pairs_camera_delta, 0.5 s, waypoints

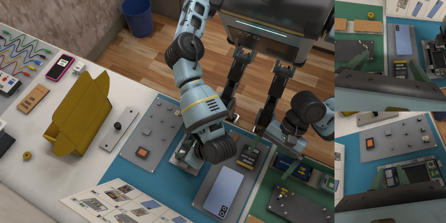R 52 131 995, -46 12 88, 49 -79 37, 35. L 305 155 883, -35 80 48, -73 -56 40, 110. Base. Camera 1836, -11 -48 -87

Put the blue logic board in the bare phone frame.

R: position x=+0 y=+3 z=+6 rotation rx=-0.4 ry=+0.4 rz=+0.4 grip=-1 | L: position x=+0 y=+0 z=+0 | base forward=+0 left=+0 turn_left=+0.0
